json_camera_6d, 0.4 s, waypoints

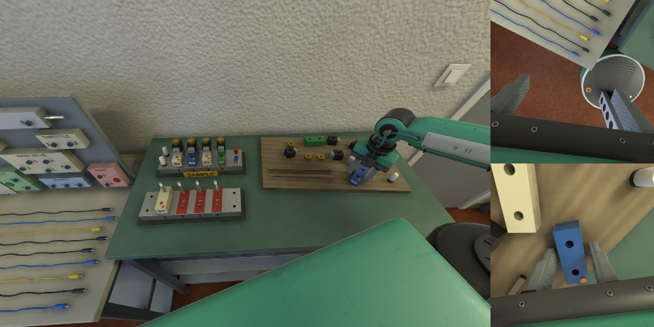R 394 37 652, 1 67 75, 70 52 -48, 44. L -534 117 252, 0 66 75, 94 -26 23, 110. Base. Head -20 49. Camera 556, 0 -66 -75
{"right": {"position": [0.394, 0.037, 0.652], "rotation": [0.710, -0.530, 0.463, 0.704, 0.525, -0.479], "gripper": 0.044}, "left": {"position": [-0.534, 0.117, 0.252], "rotation": [-0.343, -0.705, 0.621, 0.939, -0.258, 0.226], "gripper": 0.110}, "base": [0.000, 0.000, 0.000], "head": [-0.350, 0.849]}

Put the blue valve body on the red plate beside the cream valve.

{"right": {"position": [0.394, 0.037, 0.652], "rotation": [0.710, -0.532, 0.461, 0.704, 0.527, -0.477], "gripper": 0.008}, "left": {"position": [-0.534, 0.117, 0.251], "rotation": [-0.343, -0.706, 0.620, 0.939, -0.258, 0.226], "gripper": 0.110}, "base": [0.000, 0.000, 0.000], "head": [-0.349, 0.849]}
